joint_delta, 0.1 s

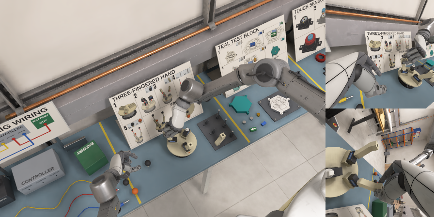R joints 86 19 -128 58 23 47 4, 674 109 162, 34 54 -77, -81 58 4, 3, tips 17 38 133, 17 67 135, 7 48 68, -11 47 60. L joints 62 75 -103 93 15 19 111, 622 298 191, -16 -62 -77, -97 26 -1, 16, tips 15 -28 134, 17 -74 136, 7 -46 80, -11 -44 71. Torso joints 874. Camera 131 446 1407, 44 -27 -85, -59 -81 -5

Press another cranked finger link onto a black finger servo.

R495495498489500504500497t504540479i509457475m500500500r500499500 L500500500499500500500499t500500500i500500500m500500500r500500499
